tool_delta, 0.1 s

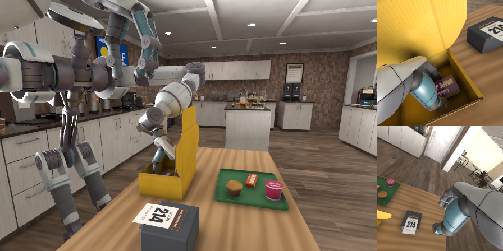R -115 -42 389, 0 100 0, 86 0 -51, 57, tips 21 19 153, 30 97 155, 6 97 154. L -93 347 692, -21 97 -14, -96 -17 24, 52, tips 21 -19 153, 30 -91 155, 5 -92 155. Base. Camera 379, 0 19 98, 100 0 0

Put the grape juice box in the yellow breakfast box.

R500500500500500500501t500500500i500499500m500500500 L500500500500500500509t500503500i500494500m500496500 B500500500
